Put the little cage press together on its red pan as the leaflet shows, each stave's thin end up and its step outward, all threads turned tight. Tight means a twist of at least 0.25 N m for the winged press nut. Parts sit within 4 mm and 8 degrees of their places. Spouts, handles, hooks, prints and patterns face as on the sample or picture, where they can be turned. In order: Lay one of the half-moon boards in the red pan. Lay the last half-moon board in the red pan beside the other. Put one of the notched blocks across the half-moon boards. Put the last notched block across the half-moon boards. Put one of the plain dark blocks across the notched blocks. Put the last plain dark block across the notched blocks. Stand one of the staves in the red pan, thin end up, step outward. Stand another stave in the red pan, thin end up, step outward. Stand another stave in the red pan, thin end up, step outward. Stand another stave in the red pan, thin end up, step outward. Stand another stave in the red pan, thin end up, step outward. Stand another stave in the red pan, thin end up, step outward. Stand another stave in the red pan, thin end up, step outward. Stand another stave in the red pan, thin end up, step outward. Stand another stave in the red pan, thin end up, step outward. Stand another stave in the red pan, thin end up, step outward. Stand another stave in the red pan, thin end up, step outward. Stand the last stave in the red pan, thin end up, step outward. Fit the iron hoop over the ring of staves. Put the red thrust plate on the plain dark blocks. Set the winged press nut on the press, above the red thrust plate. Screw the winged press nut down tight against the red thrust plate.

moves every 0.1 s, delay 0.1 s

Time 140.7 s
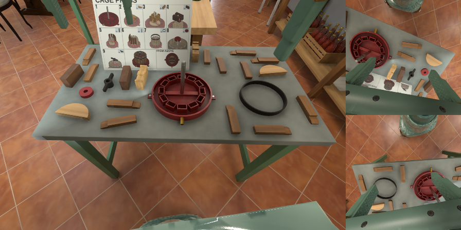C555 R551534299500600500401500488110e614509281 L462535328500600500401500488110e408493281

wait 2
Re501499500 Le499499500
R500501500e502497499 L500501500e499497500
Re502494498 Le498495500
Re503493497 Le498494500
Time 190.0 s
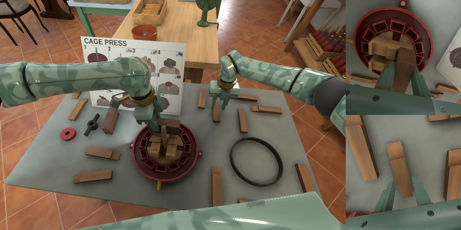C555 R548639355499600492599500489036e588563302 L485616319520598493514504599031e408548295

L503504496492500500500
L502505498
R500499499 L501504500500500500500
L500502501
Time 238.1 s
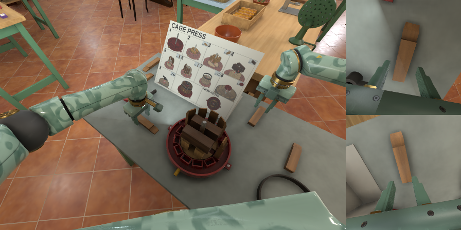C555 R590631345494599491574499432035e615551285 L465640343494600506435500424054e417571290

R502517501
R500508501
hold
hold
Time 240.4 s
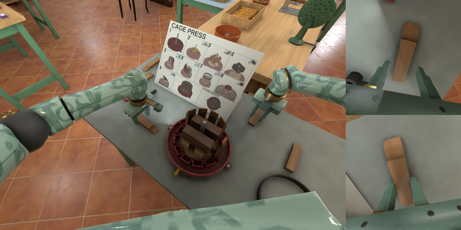C555 R592646345494600494574500433029e612558286 L465640343494600506435500424054e417571290

R499492499500499501500
R498486499501496503500
R494482497503489508500
R491482493505482513500
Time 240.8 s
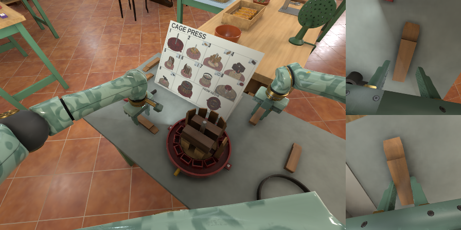C555 R591642345492600495576503436029e613556286 L465640343494600506435500424054e417571290

R486484489508476517500
R483486486510473520500
R480487483512472521500
R479488482514472520500
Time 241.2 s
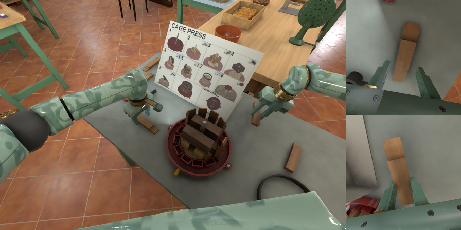C555 R585636340468595500590530467029e619554278 L465640343494600506435500424054e417571290

R478489481517473519500
R477489480519474520500
R476489478520475520500
R476489479522477519500
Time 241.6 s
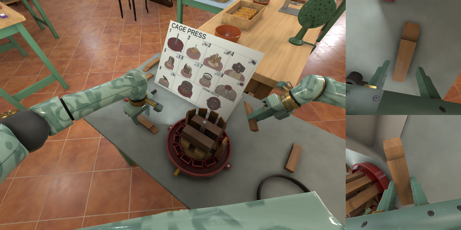C555 R576631333443582505582556512029e625553269 L465640343494600506435500424054e417571290

R476489479524478518500
R477490479525480518500
R476490479526481518500
R476490479528483518500
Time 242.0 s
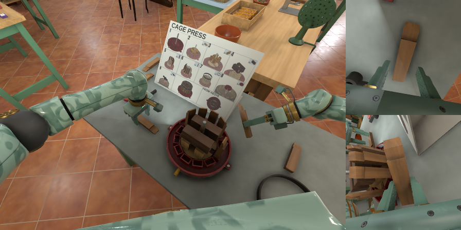C555 R564627323420560510553561559029e628554261 L465640343494600506435500424054e417571290

R476490479530485517500
R476491479531487517500
R476492480532488517500e498513495
R477493482532490516500
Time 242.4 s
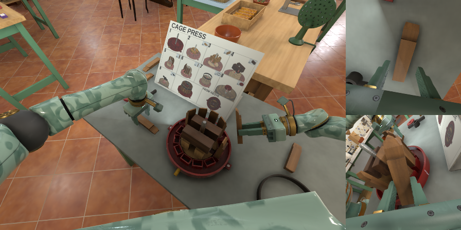C555 R556623316408537514530541586029e628556258 L465640343494600506435500424054e417571290

R479494486530493515500
R480496487527495513500
R484498491520497509500
R489499495512498506500
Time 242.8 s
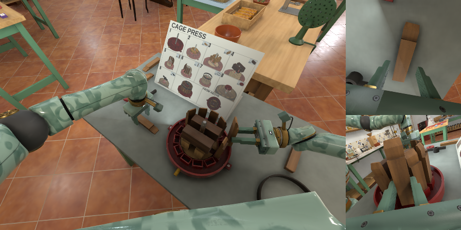C555 R546621310402512515516505599029e625566255 L465640343494600506435500424054e417571290

R495499498505499503500
hold
hold
hold
R496501499501500499500 L501503500
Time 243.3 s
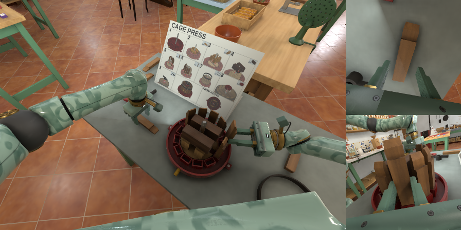C555 R545621310401508515515501599029e625567255 L465640343494600506435500424054e417571290

R492503499 L501507500
R491505499 L501511500
R493507499500499500500 L501513501
R496512500 L500511500
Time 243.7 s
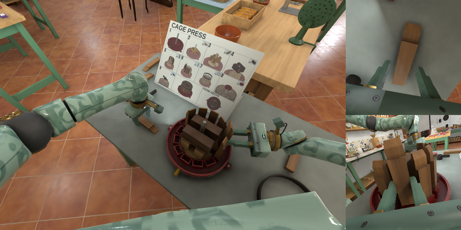C555 R542623309401509514515500599029e624569256 L465643343494600506435500424054e418572290

R499516500 L500507500
R500516500 L500503500
R500514500
R500508500
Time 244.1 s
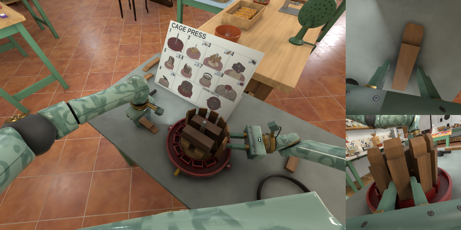C555 R542629309401509514514500599029e621573256 L465646343494600506435500424054e420574289

hold
R500501500
hold
R500501500500500499510 L500500500499500500460
R500501500500500499506 L500499500499500500460
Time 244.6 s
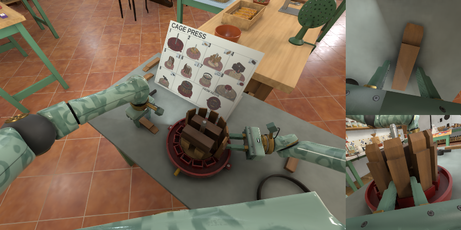C555 R542630310401509514514500599031e620575257 L465646343494600505435500424052e420574289

L500499500500500500460
L500499499501500500490
L500500499500500500490
R502499499 L500498500500500500490
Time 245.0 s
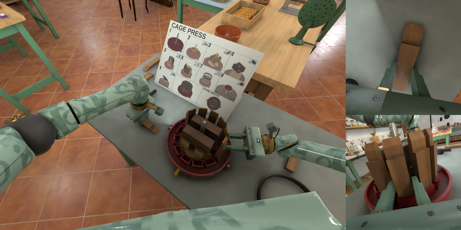C555 R542630310401509514514500599035e620575257 L465646343494600506435500424029e420574289

R506499499 L500496500
R512499498499500500500 L501490499500499498500
R518499497497500499500 L503485497499498494500
R523499496489500496500 L508480493497495486500
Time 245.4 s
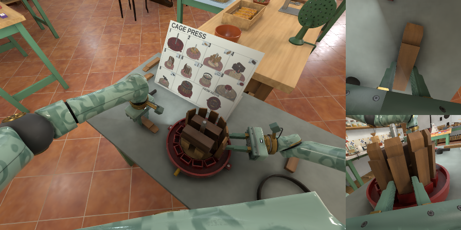C555 R545630309401510514514501599035e621574256 L466643343496600505435501424029e419573289

R526499496480500493500 L514479489495492477500
R528500496472501490500 L519480484493490470500
R529501496468502488500 L523481481491489466500
R531502496465504486500 L527481477489489464500
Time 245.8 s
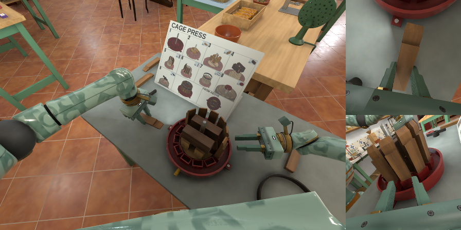C555 R556630307403524509516530594035e625566256 L472635338529596498447514416029e410574286

R532502496465505485500 L528482476488490464500
R533502496465507485500 L529483476487490464500
R534502496465509484500 L530483476485491464500
R533502495466510483500 L530483476484493464500
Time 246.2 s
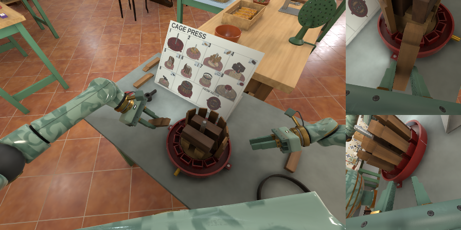C555 R570631306411545500534566567035e629555256 L483628328572569491470519407029e402582276

R533502495467511482500 L529485477483494465500
R535503495467513481500 L528488479483495467500
R534503495469514481500 L525491482485497471500
R534503496471515480500 L520495487490498479500
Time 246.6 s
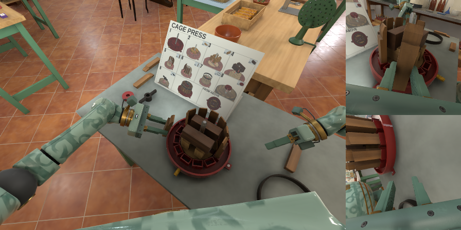C555 R584632303424563488560577524035e630550256 L495622319596526486484506402029e406594266

R534503496471516479500 L513498492494499487500
R533503495472517478500 L507499496497500494500
R531504495474518478500 L502500499
R530505495475519476500
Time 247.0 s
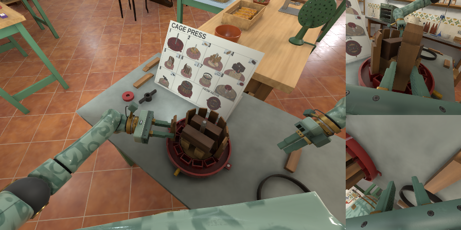C555 R599634301442577474581552474035e630548258 L500621316599508485485500401029e412599262

R529506496476519476500
R525506497479518477500
R521508497482516478500
R515508497487512483500
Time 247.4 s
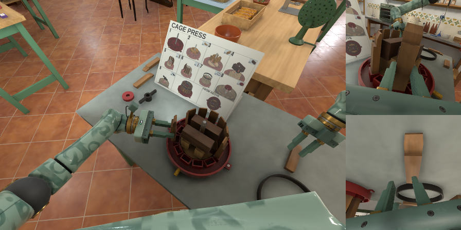C555 R610637300460583461581512442035e629550261 L499621316599509485485500401029e412599262

R508506498492507490500
R504503499
R501501499
R499500499500500500500
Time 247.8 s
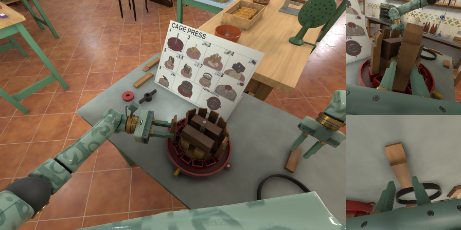C555 R613639299465584458577500436035e628552263 L499621316599509485485500401029e412599262

hold
hold
R500501500500500500519 L504500499
R500503499 L508502499
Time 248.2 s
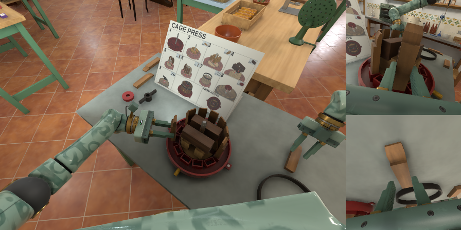C555 R613639299465584458577500436035e628552263 L500621316599509485485500401029e412599262

R499509498500499500500 L509504499499500499500
R499514497e497503504 L506507499
R499513498 L504512499
R500509500501500499500 L501516500
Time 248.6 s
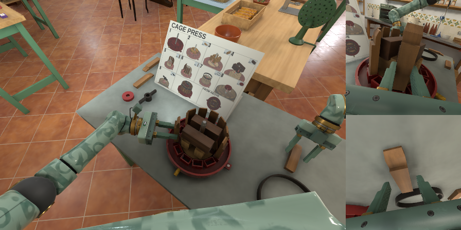C555 R612643298466584457578500437054e627553264 L503623316599508485485499401029e415600262

L500517499
R500501499 L500513499
L500508499
hold
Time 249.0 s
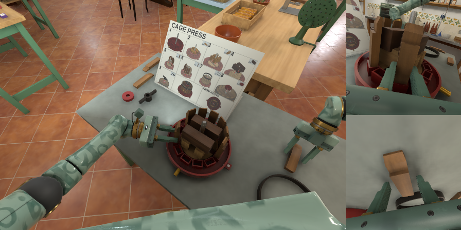C555 R612645298466584458578500437054e626554265 L503630316599508485485499401029e419600263

hold
R500500500500500500460 L500500499500500500510
R500500500500500500460 L500500499500500500506
R500499500500500500460
R500499500500500500471
